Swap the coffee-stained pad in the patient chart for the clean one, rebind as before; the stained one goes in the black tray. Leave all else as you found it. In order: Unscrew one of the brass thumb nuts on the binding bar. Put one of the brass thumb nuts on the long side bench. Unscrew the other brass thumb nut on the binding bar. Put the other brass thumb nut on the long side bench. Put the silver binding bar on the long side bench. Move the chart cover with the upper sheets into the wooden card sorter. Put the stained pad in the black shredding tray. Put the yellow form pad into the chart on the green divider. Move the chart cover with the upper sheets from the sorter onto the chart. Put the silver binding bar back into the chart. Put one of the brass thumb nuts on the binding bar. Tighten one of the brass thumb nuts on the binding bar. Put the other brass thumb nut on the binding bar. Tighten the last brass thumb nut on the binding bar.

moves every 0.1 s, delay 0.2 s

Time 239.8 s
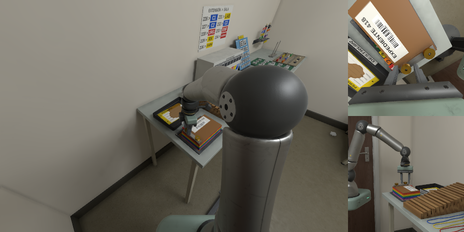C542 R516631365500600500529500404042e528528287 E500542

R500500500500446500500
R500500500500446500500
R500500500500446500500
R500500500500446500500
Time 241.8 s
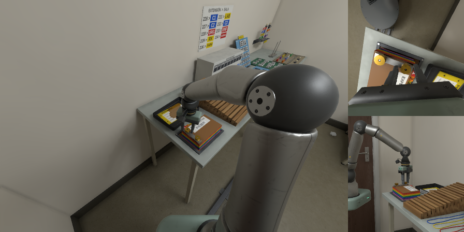C542 R516631365500600500407500538042e540529289 E500542

hold
hold
hold
R500500500500500500460
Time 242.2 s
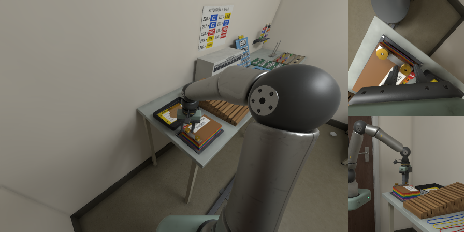C542 R516631365500600500401500511042e540529290 E500542

hold
hold
hold
R500500500500505500500
R500500500500512500500
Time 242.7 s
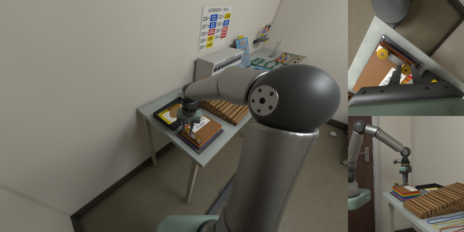C542 R516631365500600500401500511027e540529290 E500542

R500500500500524500500
R500500500500538500500
R500500500500547500500
R500500500500552500500
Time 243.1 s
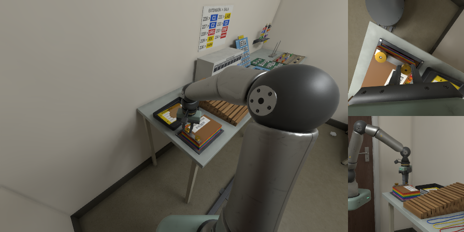C542 R516631365500600500405500531026e540529290 E500542

R500500500500554500500
R500500500500554500500
R500500500500554500500
R500500500500554500500
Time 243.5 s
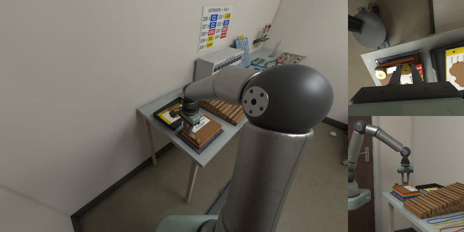C542 R516631365500600500445500583026e537528289 E500542

R500500500500554500500
R500500500500554500500
R500500500500554500500
R500500500500554499500
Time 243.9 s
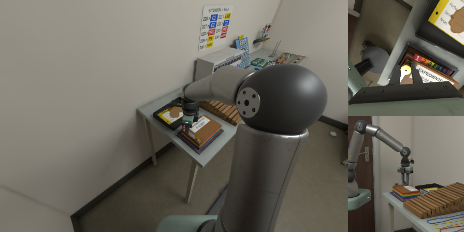C542 R516631365500600500524500597026e534528288 E500542

R500500500500554499500
R500500500500554500500
R500500500500554500500
R500500500500554500500
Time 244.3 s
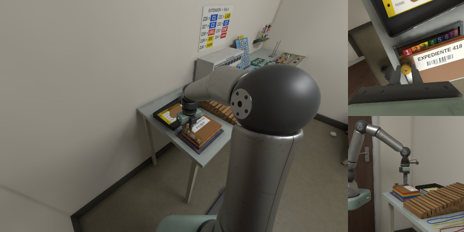C542 R516631365500600500593500538026e532528288 E500542

R500499500500554500500
R500499500500554499500
R500499500500555499500
R500499500500554500500
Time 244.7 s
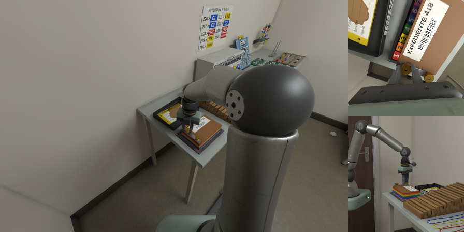C542 R516631365500600500590500457026e530528287 E500542

R500499500500554500500
R500499500500554500500
R500499500500554500500
R500499500500554500500
